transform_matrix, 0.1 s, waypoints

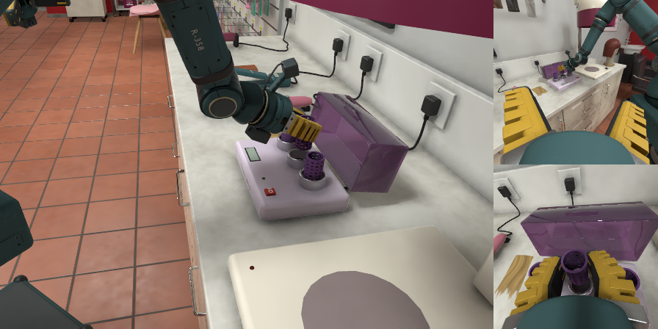R 582 -469 987, 74 -48 -47, -54 -84 0, 32. L 460 97 1142, 2 -100 -7, -98 -1 -18, 87. Camera -20 -707 1304, 72 43 -54, 53 -85 3
right matrix: 0.394 -0.541 0.743 0.582 -0.252 -0.841 -0.478 -0.469 0.884 0.001 -0.468 0.987; gripper: 0.032
left matrix: -0.175 -0.984 0.021 0.460 -0.073 -0.009 -0.997 0.097 0.982 -0.176 -0.070 1.142; gripper: 0.087

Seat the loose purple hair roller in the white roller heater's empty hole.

right matrix: 0.396 -0.539 0.743 0.580 -0.250 -0.842 -0.478 -0.468 0.884 0.003 -0.468 0.981; gripper: 0.027
left matrix: -0.175 -0.984 0.021 0.460 -0.072 -0.009 -0.997 0.098 0.982 -0.176 -0.070 1.142
